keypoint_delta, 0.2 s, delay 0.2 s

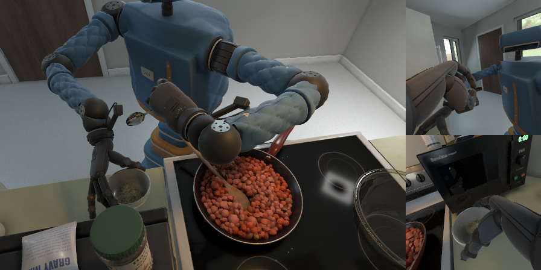R -144 560 332, 72 62 -30, -38 0 -92, 96, tips 11 -14 120, 30 111 121, 6 108 127, -22 144 97. L -52 369 454, -16 66 73, 78 54 -31, 0, tips 17 -35 108, 24 -52 109, 6 -44 69, -13 -41 62. Camera 644, 6 73 68, 100 -8 0

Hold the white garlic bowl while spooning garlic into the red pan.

R475430527477523511489523516t501517505i498487504m500487501r500500500 L505510511492484512492482509t501495497i500503498m500500500r500500500
